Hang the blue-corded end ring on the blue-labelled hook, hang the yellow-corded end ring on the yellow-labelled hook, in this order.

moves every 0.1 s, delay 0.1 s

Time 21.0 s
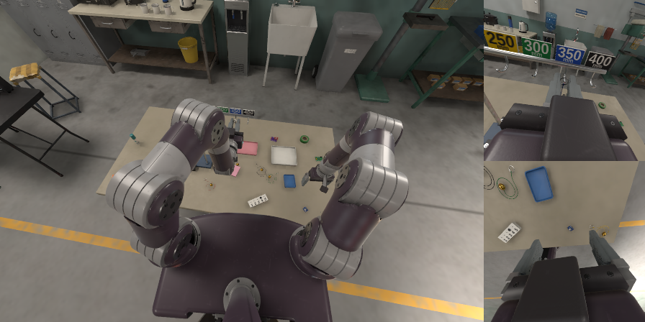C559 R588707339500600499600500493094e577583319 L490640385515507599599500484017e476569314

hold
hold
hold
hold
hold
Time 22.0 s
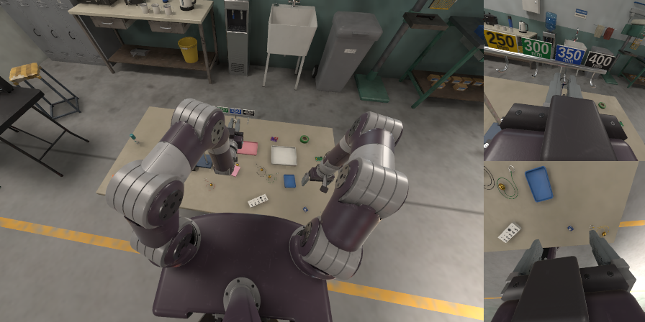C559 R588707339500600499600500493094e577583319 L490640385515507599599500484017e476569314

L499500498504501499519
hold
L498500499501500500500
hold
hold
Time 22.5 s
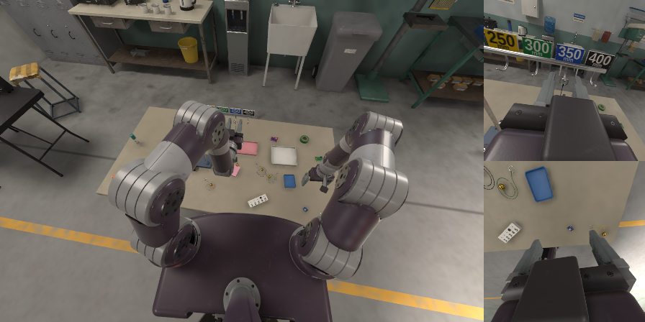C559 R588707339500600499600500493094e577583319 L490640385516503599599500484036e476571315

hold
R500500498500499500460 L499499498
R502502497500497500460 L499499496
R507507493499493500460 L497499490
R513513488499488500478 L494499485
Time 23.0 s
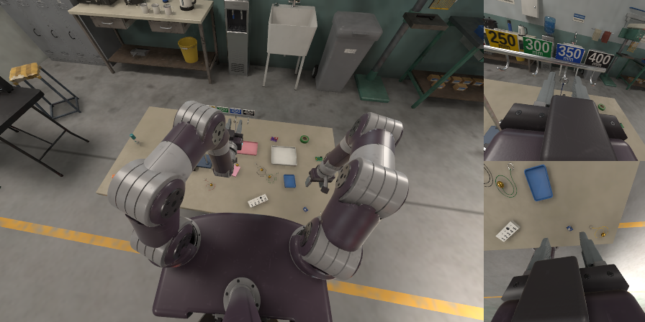C559 R589708338499600499600501497054e578583319 L490640383516504599599500484036e476571314

R517517484499485500500 L486500485499500500500
R519518483499483500500 L477500489498500500500
R519518484500483500500 L466501494497500501500
R519519484500483500500 L458502497495500501500
R518520484500483500500 L455502498495500501500
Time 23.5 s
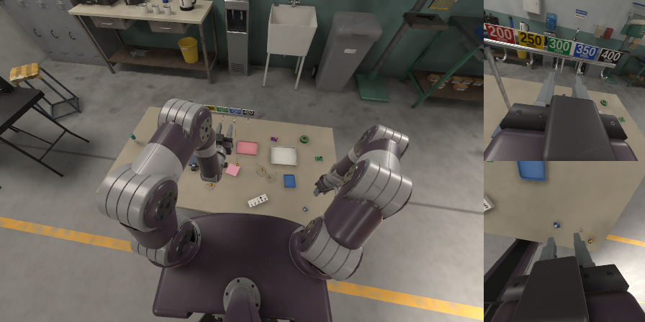C559 R597717331498600497597502523036e587592317 L480641378517507598599500483036e469569314

R518520483500483500500 L456501498495500501500
R518520484501483499500 L457501498495499501500
R517521486501482499500 L456501497495499501500
R516523486501482500500 L456501497495500501500
R515524487501483500500 L456502498495500501500
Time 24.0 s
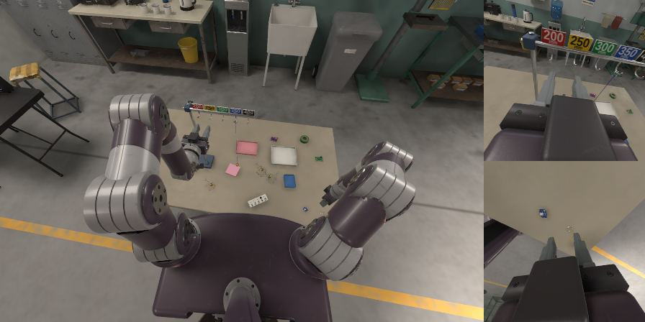C559 R608731322498600497582503557036e597603312 L455642377516518597599500483036e448564313

R513525489501483499500 L456502498495499501500
R510526491501483498500 L456502498495499501500
R507525494502484498500 L456501498495500501500
R504523496502486499500 L457501497495500501500
R502514498501491499500 L457502497494499501500
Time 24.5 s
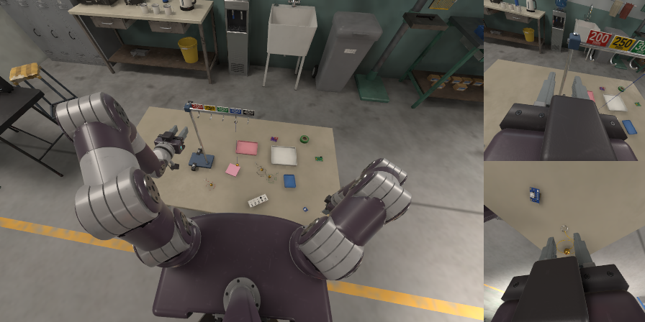C559 R614745317499600499560501580036e602618307 L431643376516527595599500483036e431561308

R501505499501496499500 L457502497494499501500
R500501499 L456501497495499501500
L457501497495499501500
L460501497495500501500
L465501498496500501500
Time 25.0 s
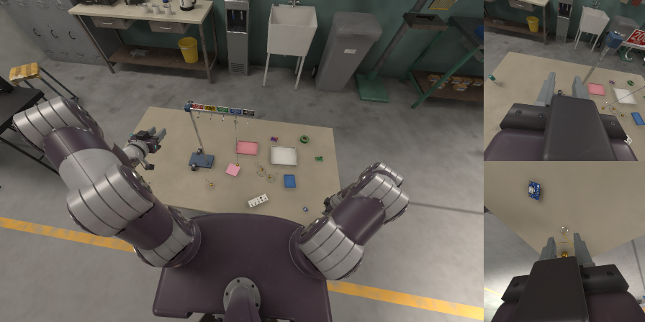C559 R615748316500600500555500583036e603622307 L410644375516536592599500483036e418559303

L477500498497499501500
L490499499
L498499499
hold
hold
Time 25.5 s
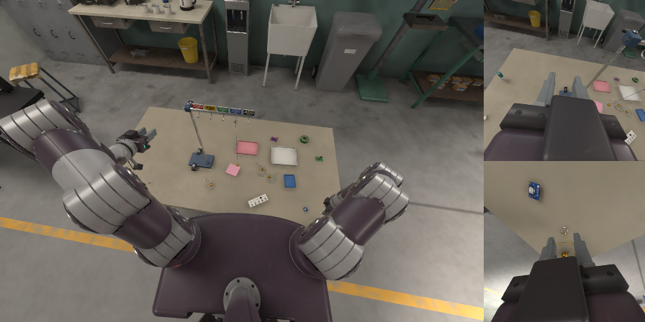C559 R615748316500600500555500583036e603622307 L400645374515541590599500483036e414560301

hold
hold
hold
R500499499
R500498499
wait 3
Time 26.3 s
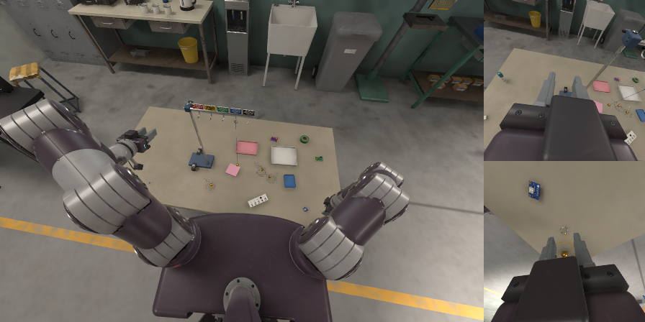C559 R615748316500600500555500583036e603622307 L400645374515541590599500484036e414560301

R499504499500500500491
R499509499
R499514500
R499517500
R499515500
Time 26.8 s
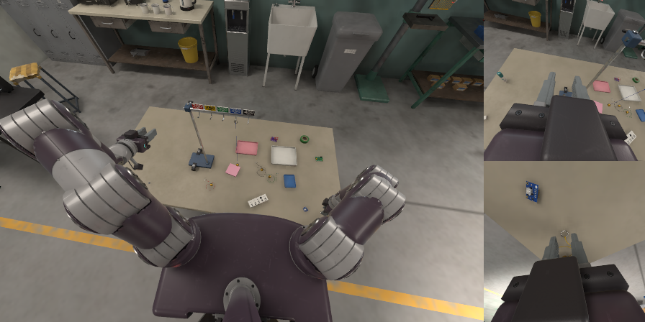C559 R614752316500600500555500583027e602626306 L400645374515541590599500484036e414560302

R499511499
R500508499
R500507499
R500505499
R500503500
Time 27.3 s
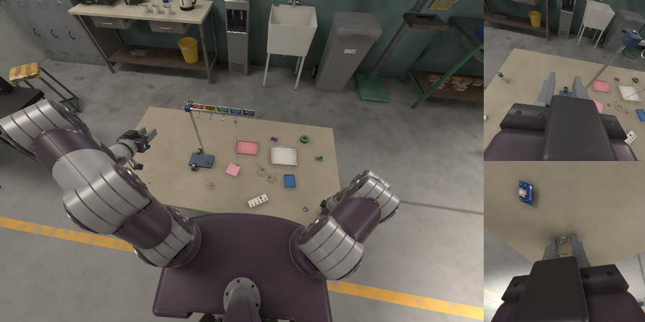C559 R614759316500600500555500583027e601633306 L400645374515541590599500484036e414560301

hold
hold
hold
R500502499501500499494
hold
hold
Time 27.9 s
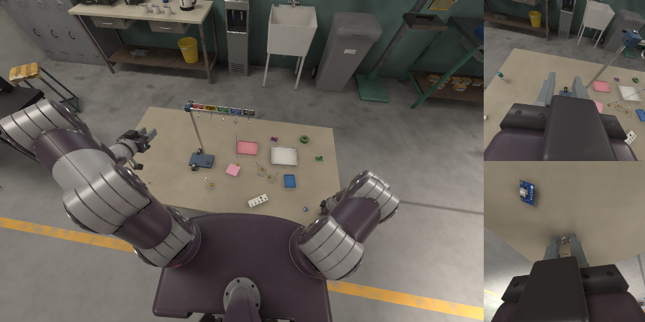C559 R614759316500600500555500583022e601633306 L400645374515540590599500484036e414560302

hold
R501502501500500500495
hold
R501502501501501499494
R501502501501501499492
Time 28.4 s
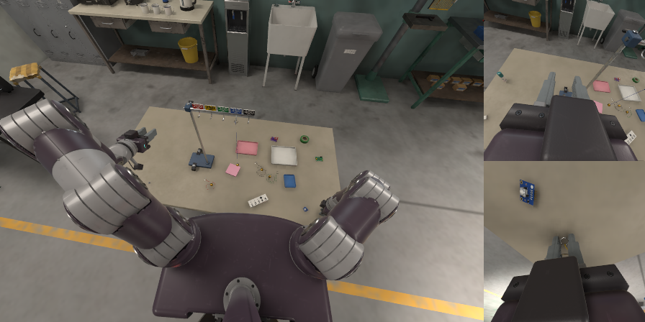C559 R614759317500600500555501584017e601633306 L400645374515540590599500484036e414560302

L500499499
hold
R501502501500500499504
hold
hold
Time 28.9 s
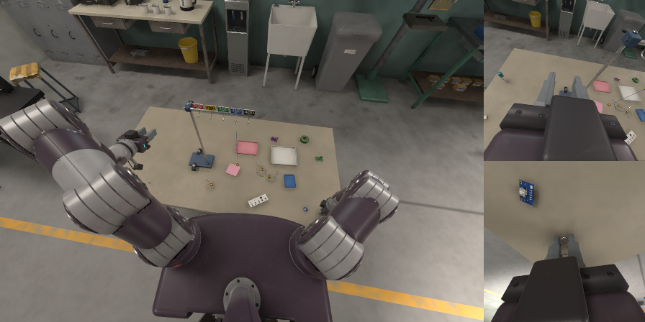C559 R614759317500600499555501583016e601633306 L400645374515540590599500484036e414560302

R500502500501500500500
hold
hold
hold
R501499499
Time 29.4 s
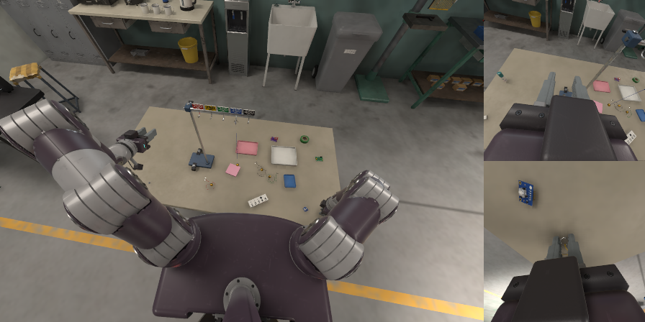C559 R614759317500600500555500584016e601633306 L400645374515540590599500484036e414560302

R501496499501501499500
R502490499501501499500
R504485498501502499500
R506480497502503498500
R507476496502503497500
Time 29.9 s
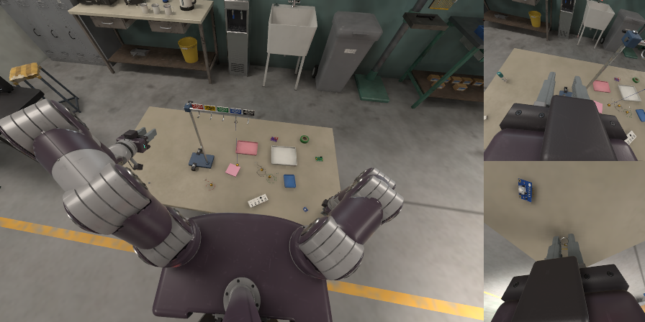C559 R615755316502600501557498582016e602629305 L400645374515541590599500484036e414560301

R508472496503504497500
R509468495503505496500
R511462493504506495500
R511457492504506495500
R511453490504507494500
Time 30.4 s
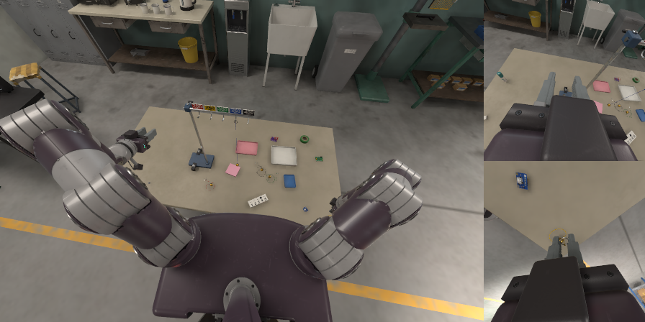C559 R621736314511599508564487576016e605612303 L400645374515540590599500484036e414560301

R510450490505508493500
R509448490505508493500
R508448490505509493500
R507448492505509492500
R505448494505508492500
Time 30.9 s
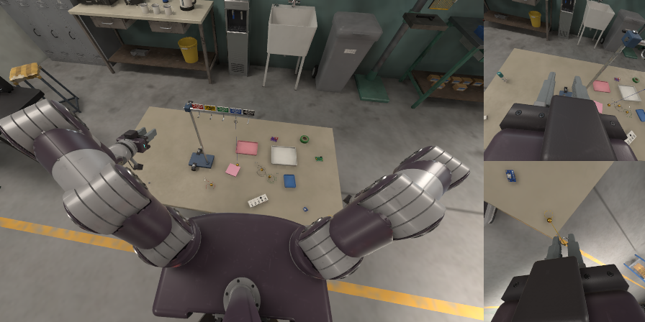C559 R625711310525596514571472565016e603586296 L400645374515540590599500484036e414560302

R501448496504508493500
R498448498505509493500
R494449501506509493500
R490451503506508493500
R485454506506507494500
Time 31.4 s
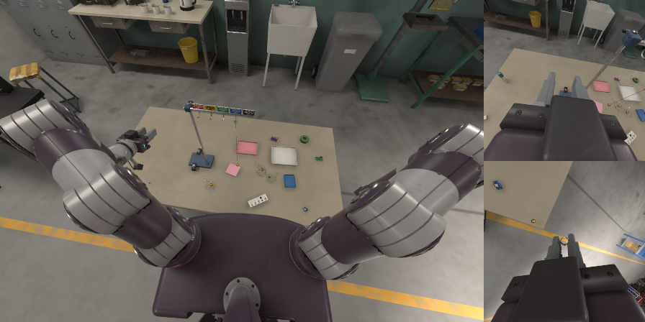C559 R625680309543589518575454547016e590562290 L400645374515540590599500484036e414560302

R480457509507507495500
R475461512508507496500
R471465514509506497500
R466471516509504499500
R463475517510503500500
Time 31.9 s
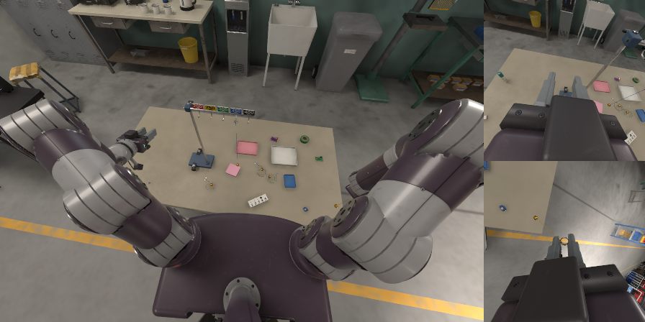C559 R612658315553581524575442530016e569546285 L400645374515540590599500484036e414560302

R460480518511502502500
R457484519511501503500
R455487519510501504500
R453489519510500506500
R452492519510499507500
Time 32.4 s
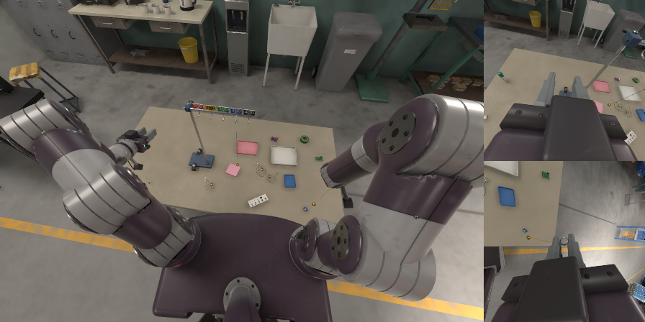C559 R589648325553577536578439515016e554539280 L400645374515540590599500484036e414560302

R451494519510498507500
R451494519509498507500
R450494518509499508500
R450494518509499508500
R450494518509498508500
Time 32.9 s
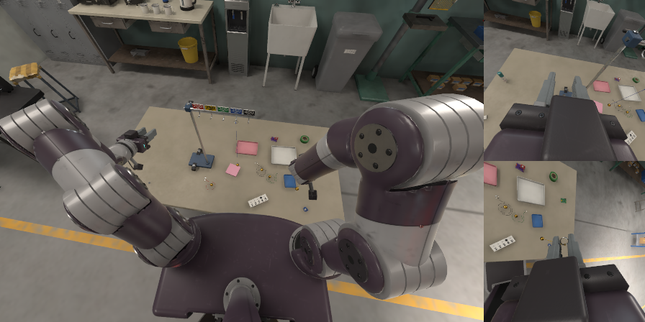C559 R563645334544574550584446506016e544538279 L400645374515541590599500484036e414560302

R449493517509498508500
R448493517509499508500
R449492517509499509500e484505501
R448492517509499509500e484506501
R448492517509499508500
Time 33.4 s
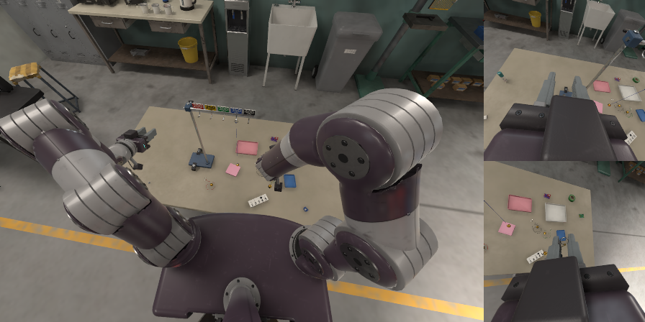C559 R535641344534570563591458498016e534538280 L400645374515541590599500484036e415559301

R448492517509499508500
R448492517510499508500
R448492516510499508500
R448492517510499508500
R448492517510499508500
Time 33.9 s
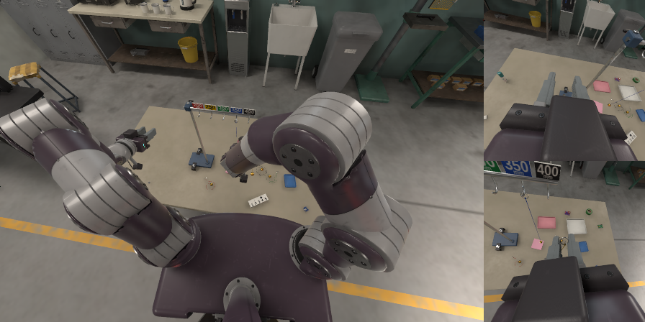C559 R507637354526562574595470492016e522543284 L400644374515541590599500484036e415559301

R449493518510499508500
R450494520510499508500
R453495520510499508500
R457496519510500507500
R463497517509500507500
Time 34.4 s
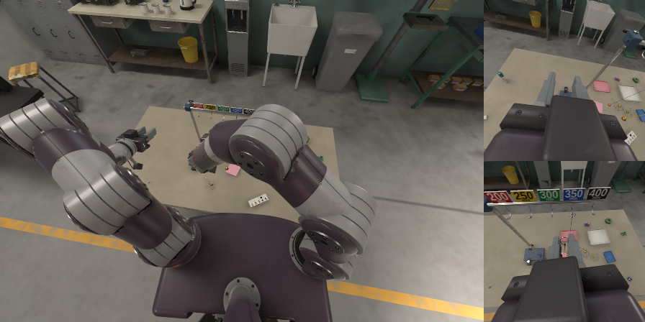C559 R481634365519550584598485487016e508551288 L401644374515541590599500484036e415559301

R468497515508499506500
R473497514507499505500
R479498513506500505500
R483499511505500504500
R487499509505500503500
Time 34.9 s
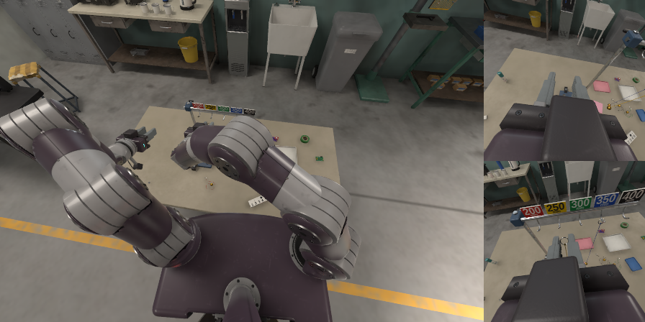C559 R467634373516542589599495484016e499561292 L401644374515541590599500484036e416559301

R492499507504500503500
R495499504
hold
R501499500
hold
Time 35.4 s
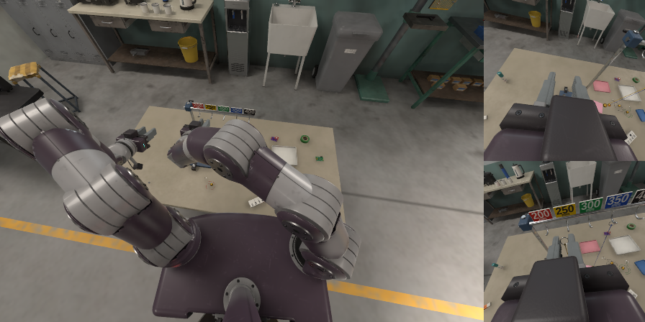C559 R462634377515537591599499484016e496565294 L401644374515541590599500484036e416559301

R501499499
hold
hold
R502499498
hold
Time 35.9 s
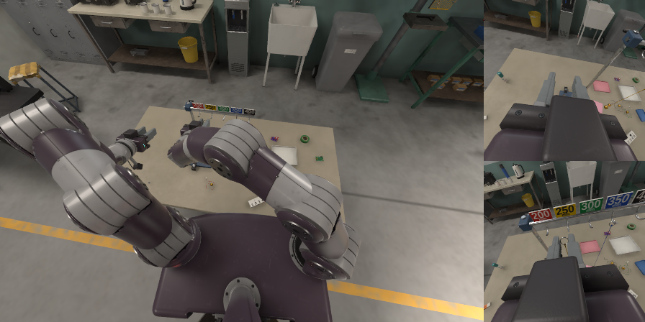C559 R462634377515538591599499484016e496565294 L401644374515541590599500484036e415559301

R502499498
hold
hold
hold
hold
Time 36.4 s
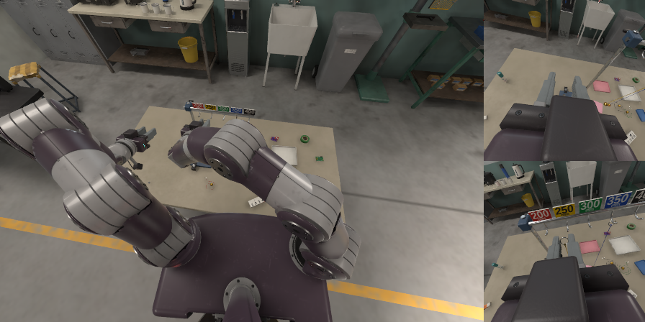C559 R463634377515538591599499484016e496565294 L401644374515541590599500484036e415559301

hold
hold
hold
hold
hold
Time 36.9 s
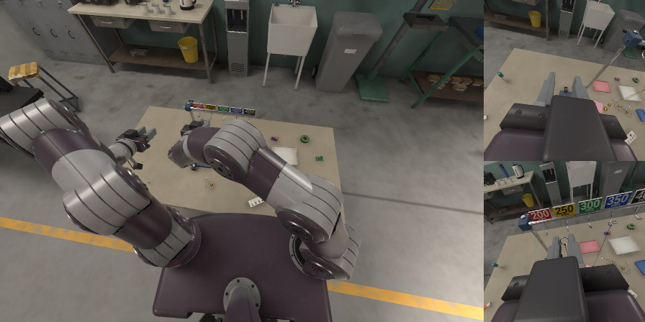C559 R463634377515538591599499484016e496565294 L401644374515541590599500484036e415559301

hold
hold
hold
R503500501
R504501504
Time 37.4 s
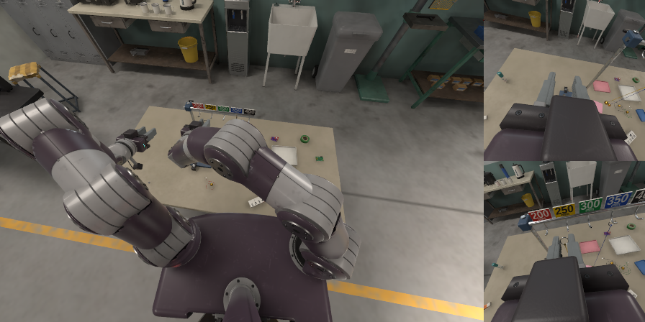C559 R463634377515538591599499484016e496565294 L401644374515541590599500484036e415559301

R506502508
R507503511501500500500
R507504511
R507504510502500501500
R505504509504500500500
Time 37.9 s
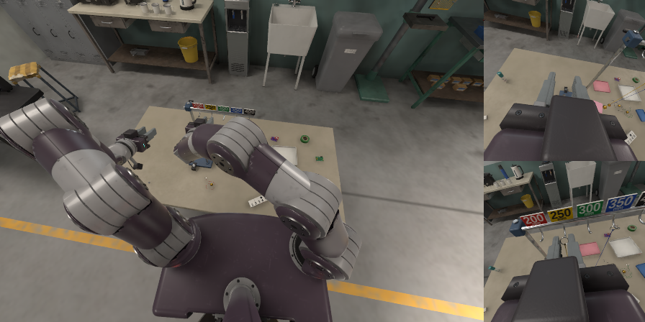C559 R466636382515537592599500484016e497567298 L401644374515541590599500484036e415559301

R504504507506500499500
R503504506509500499500
R502503505513500499500
R502503505516500497500
R502502504517500497500
